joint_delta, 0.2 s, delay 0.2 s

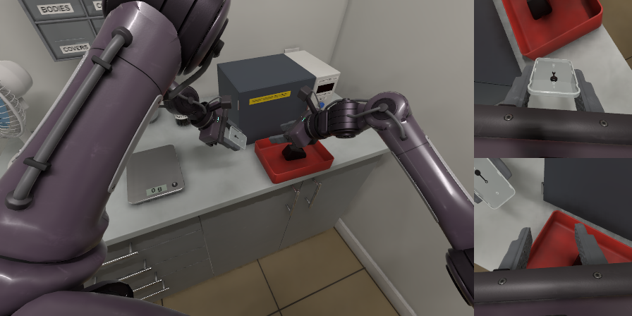R joints 66 10 -49 67 -63 -16 -136, 640 120 149, 30 70 -64, 95 -27 15, 52. L joints 127 -10 139 98 71 -2 -69, 582 235 130, 43 -49 -76, -90 -25 -35, 45. Torso joints 748. Camera 131 34 560, 64 28 -72, 40 -92 0

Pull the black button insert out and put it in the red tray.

R524485485484475604380463 L500500500500500500500490
